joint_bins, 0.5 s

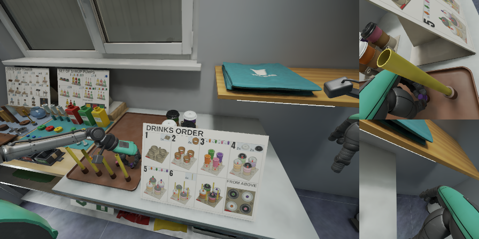R joints 55 67 -30 133 55 -108 70, 426 -284 295, 0 0 -100, 89 -46 0, 96, tips 15 -12 123, 21 106 124, 4 106 125, -13 107 122, -28 104 102. L joints 42 83 -61 104 102 -44 -48, 411 350 33, -5 10 -99, -56 82 11, 6, tips 15 -37 124, 24 -56 125, 7 -59 126, -10 -40 65, -22 -39 58. Torso joints 283. Base. Camera 124 24 553, 77 23 -59, 27 -96 -2

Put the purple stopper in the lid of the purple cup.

128 128 128 127 128 128 128 255 128 128 128 128 128 128 128 128 128 128 128 128 128 128 128 141 125 139 129 125 107 141 0 128 128 128 128 129 128 128 129 128 128 128 125 129 128 126 128 128 128 128
